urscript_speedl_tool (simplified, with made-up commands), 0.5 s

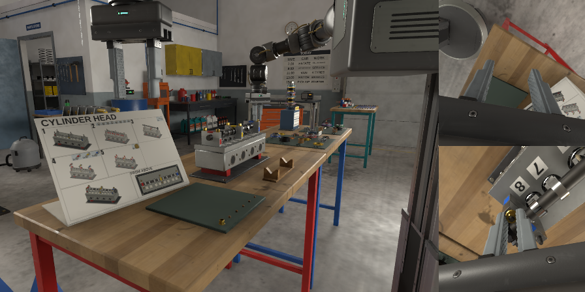R 179 156 1351, 0 100 0, -91 0 -42, 13. L -129 8 454, 0 100 -1, -97 0 23, 48. Base. Camera 343, 0 21 98, 100 0 0

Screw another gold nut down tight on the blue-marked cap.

right: speedl(in_tool([0.000, 0.000, 0.000, 0.00, 0.00, 0.00]), a=5)
right: rq_move(185)
left: speedl(in_tool([0.000, 0.000, 0.000, 0.00, 0.00, 0.00]), a=5)
left: rq_move(145)
set_base([0.000, 0.000, 0.000])
